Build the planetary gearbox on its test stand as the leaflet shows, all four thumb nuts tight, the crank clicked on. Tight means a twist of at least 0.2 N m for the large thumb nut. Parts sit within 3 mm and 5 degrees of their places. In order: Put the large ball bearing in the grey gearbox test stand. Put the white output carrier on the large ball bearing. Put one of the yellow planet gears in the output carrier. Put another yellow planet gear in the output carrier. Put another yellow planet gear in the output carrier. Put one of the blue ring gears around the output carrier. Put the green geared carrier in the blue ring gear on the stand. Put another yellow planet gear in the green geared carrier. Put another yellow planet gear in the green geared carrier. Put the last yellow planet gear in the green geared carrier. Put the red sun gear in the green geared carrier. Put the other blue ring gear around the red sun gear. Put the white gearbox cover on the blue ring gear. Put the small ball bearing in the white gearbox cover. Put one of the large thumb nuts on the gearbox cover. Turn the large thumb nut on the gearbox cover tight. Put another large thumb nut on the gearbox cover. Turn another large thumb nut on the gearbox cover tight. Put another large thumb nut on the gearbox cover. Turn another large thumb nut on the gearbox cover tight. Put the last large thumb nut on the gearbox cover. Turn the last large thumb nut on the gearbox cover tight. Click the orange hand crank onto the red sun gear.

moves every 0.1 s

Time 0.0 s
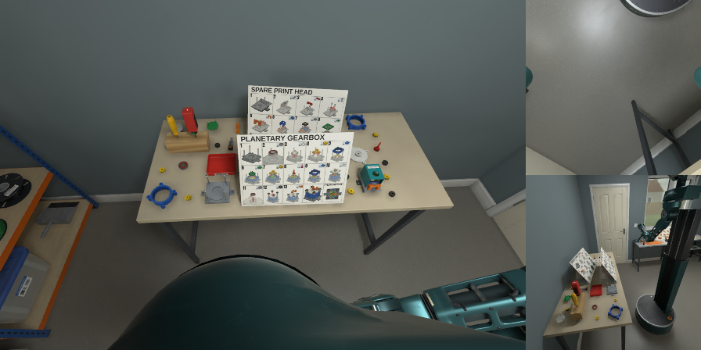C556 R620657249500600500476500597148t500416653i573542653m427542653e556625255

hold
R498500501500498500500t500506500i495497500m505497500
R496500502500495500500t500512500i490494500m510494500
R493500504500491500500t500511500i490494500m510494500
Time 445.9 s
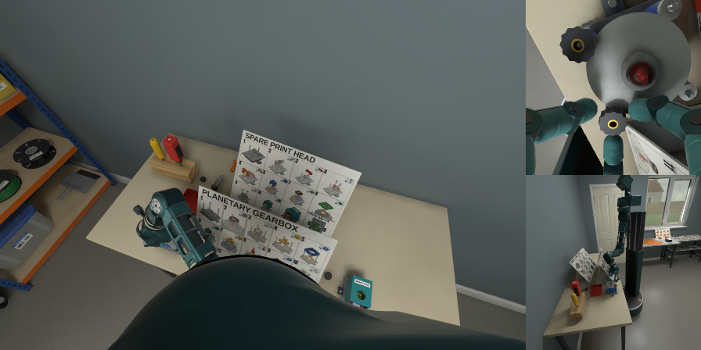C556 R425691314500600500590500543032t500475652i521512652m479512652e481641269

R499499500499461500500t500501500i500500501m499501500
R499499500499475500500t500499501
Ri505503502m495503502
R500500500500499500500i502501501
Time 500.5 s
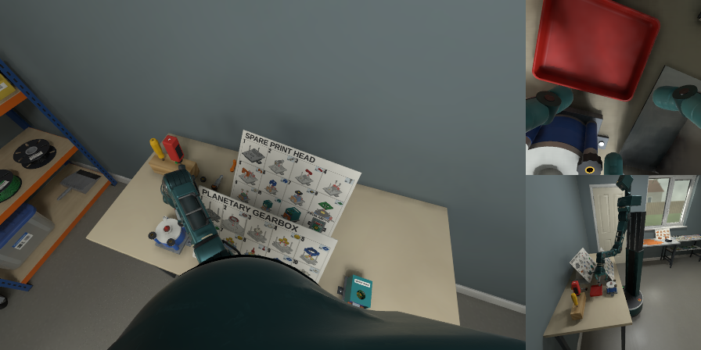C556 R436690344511599503586492449079t500452652i541524652m459524652e480638277

R479501487
R475500499
R474499512
R482499523m506497499
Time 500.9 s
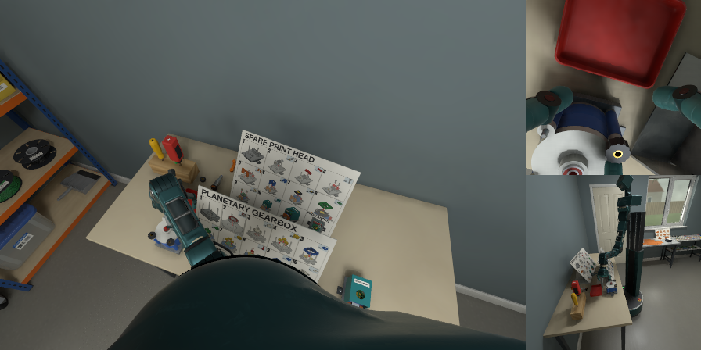C556 R427690342512599503586491450085t500452652i541524652m451528653e474636279

R493500527m509495499
R501500520m510494499
Rm505497500
Rm500500501
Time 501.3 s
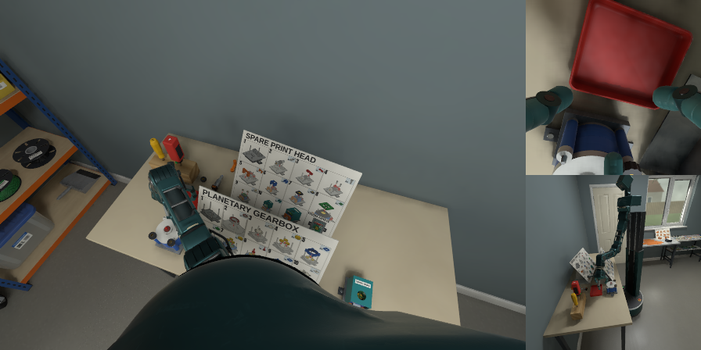C556 R427690348512599503586491449078t500452652i541524652m460523652e473633283

R500498499
R501499501m498501500
R509501507
R519501509
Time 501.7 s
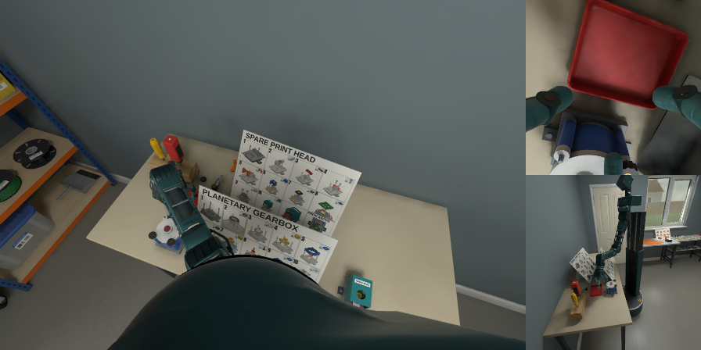C556 R428690350512599503586492449079t500452652i541524652m459524652e474633284

R525500501
R524500490
R514500479
R502500474
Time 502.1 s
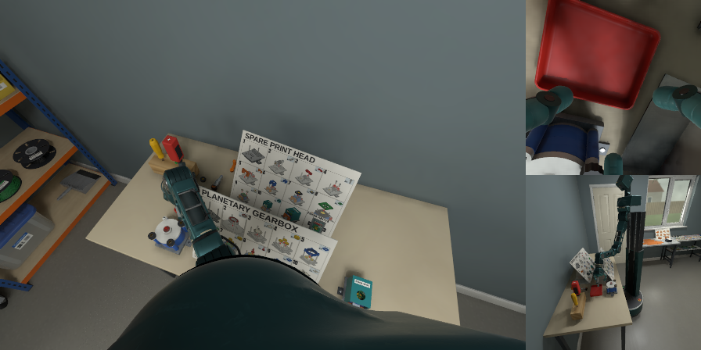C556 R436690346511599503586492449079t500452652i541524652m458524652e478637279

R488500478
R479501486
R475500499
R474499512
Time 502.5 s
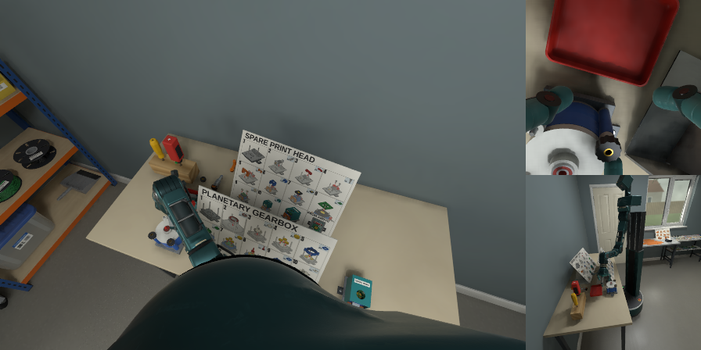C556 R431690340512599503586491450082t500452652i541524652m455526652e477638277

R483499524m505497500
R496500529m508495500
R512500526m509495500
R522499516
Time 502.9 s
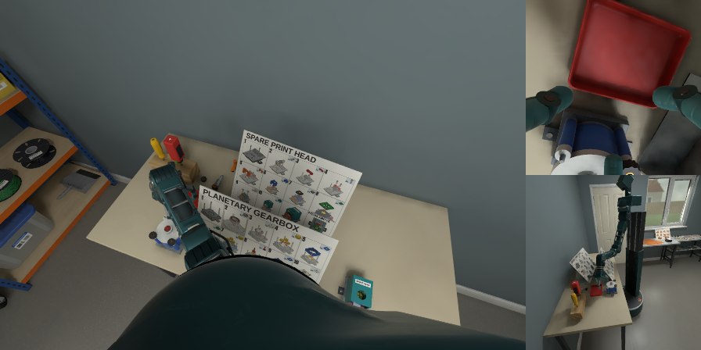C556 R427690348512599503586491449080t500452652i541524652m457525652e474633284

R526499502m501500500
R523499488m498501500
R513500478
R501500475
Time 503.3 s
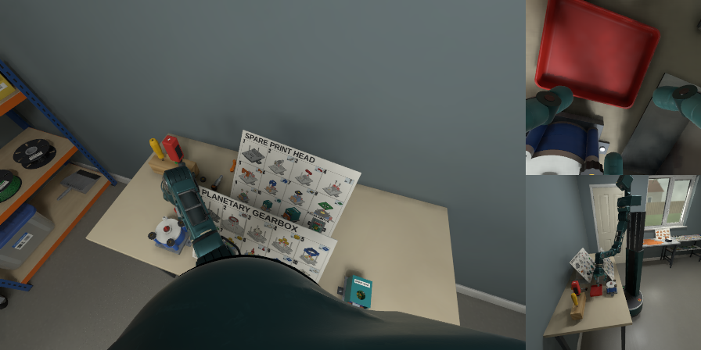C556 R436690346511599503586492449079t500452652i541524652m459524652e479637279

R488501479
R480501487
R475500499
R474499512
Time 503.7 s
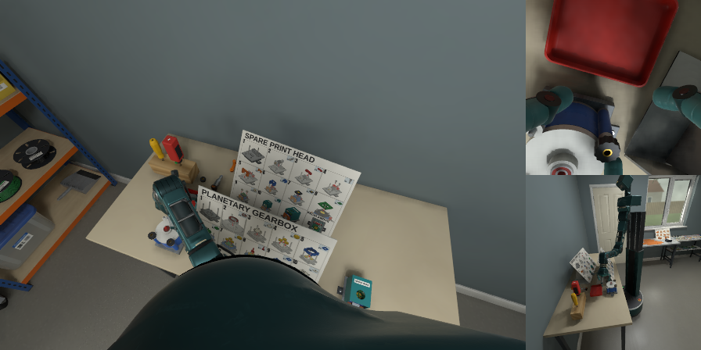C556 R430690340512599503586491450083t500452652i541524652m454527653e476638276

R482499523m505497500
R495500529m508495500
R511500526m510494499
R523500516m506497499
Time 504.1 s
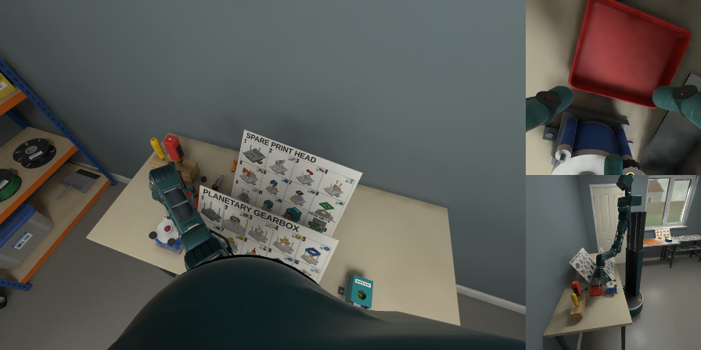C556 R427690348512599503586491449080t500452652i541524652m457525653e474633284

R527499502m501500500
R523499489m498501500
R512500479
R501500475m498501500
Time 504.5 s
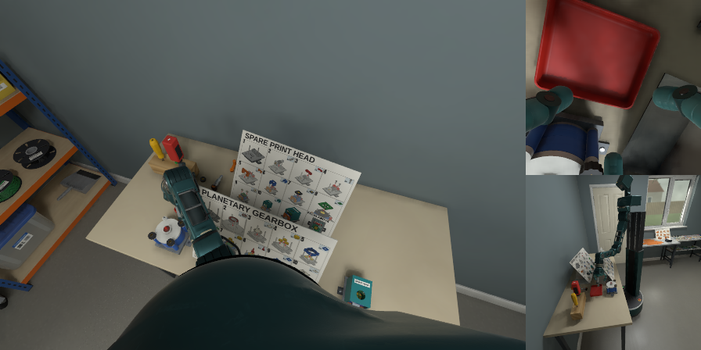C556 R436690347511599503586492449079t500452652i541524652m459524652e479637279

R488500479
R480501486
R475500499
R473499510
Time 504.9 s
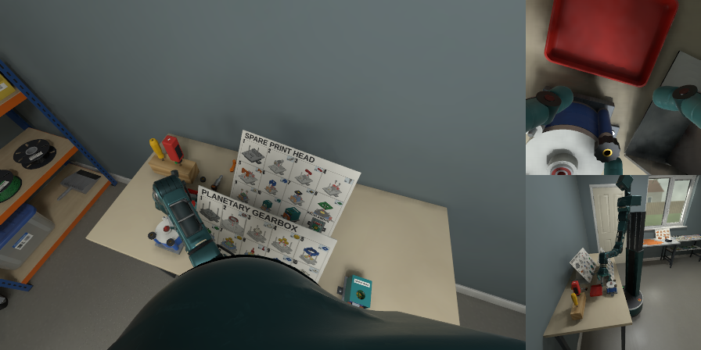C556 R430690340512599503586491450083t500452652i541524652m454527652e476638276

R477499512m505497500
R486500507m508495500
R499500494
R509499485m501499500
